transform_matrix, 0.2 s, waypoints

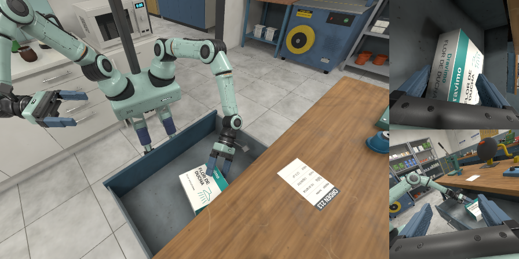R 349 -259 1113, 44 89 -11, 88 -45 -15, 94. L 590 101 776, 49 -64 -60, -2 -69 72, 94. Camera 899 -128 1439, -63 29 -72, 47 88 -5
right matrix: 0.185 0.879 0.440 0.349 0.030 -0.452 0.891 -0.259 0.982 -0.152 -0.110 1.113; gripper: 0.094
left matrix: 0.871 -0.025 0.490 0.590 0.338 -0.694 -0.636 0.101 0.356 0.720 -0.596 0.776; gripper: 0.094

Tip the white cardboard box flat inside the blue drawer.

left matrix: 0.869 -0.028 0.493 0.590 0.320 -0.728 -0.606 0.121 0.376 0.685 -0.624 0.781
